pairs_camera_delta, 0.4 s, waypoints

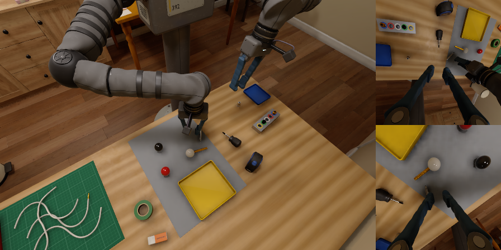R 17 22 708, -1 52 86, -100 -6 3, 24. L 177 -143 607, -21 64 74, -81 32 -50, 24. Camera 1475, 0 -52 -86

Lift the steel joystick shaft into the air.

R: position x=+37 y=+27 z=+38 rotation rx=-0.1 ry=+0.1 rz=-0.1 | L: position x=+5 y=-3 z=+2 rotation rx=+0.2 ry=+0.1 rz=+0.1
